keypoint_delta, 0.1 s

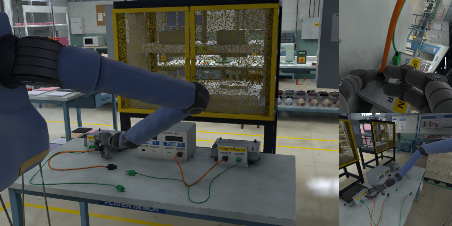R -386 633 1861, -53 34 78, -33 -93 18, 10, tips 0 -42 174, 15 -10 158, -15 -10 157. Base. Camera 700, -1 24 97, 100 3 0

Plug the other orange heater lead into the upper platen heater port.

R501500502496490502502508499t500517495i500498499m500488491 B500500500
